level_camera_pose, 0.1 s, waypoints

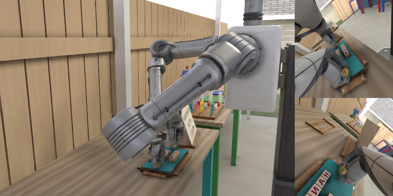R 120 500 1258, 0 100 0, 33 0 94, 21, tips 15 31 134, 26 69 136, 6 68 135, -11 43 67. L 35 500 1066, -1 100 1, -42 0 -91, 21, tips 15 -31 134, 25 -69 135, 6 -68 135, -11 -43 65. Base. Camera 543, 0 21 98, 100 1 0
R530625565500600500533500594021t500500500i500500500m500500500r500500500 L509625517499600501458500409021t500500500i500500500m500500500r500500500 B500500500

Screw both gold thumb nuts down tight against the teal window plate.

R530625565500600500574500567006t501515496i498490498m500492497r500500497 L509625517500600500420500440007t501484495i499507498m500507498r500499497
